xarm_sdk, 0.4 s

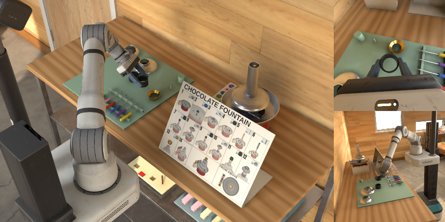R 579 339 66, 24 -62 -74, -94 -35 -1, 50. Base. Camera -453 -906 1384, 50 53 -68, 71 -71 -3
arm.set_servo_cartesian([579.3, 338.9, 65.5, -179.2, -41.8, -69.9])
arm.set_gripper_position(384)
base.move(0.0, 0.0, 0.0)

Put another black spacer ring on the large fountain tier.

arm.set_servo_cartesian([605.8, 258.7, 137.4, -179.6, -44.3, -69.5])
arm.set_gripper_position(308)
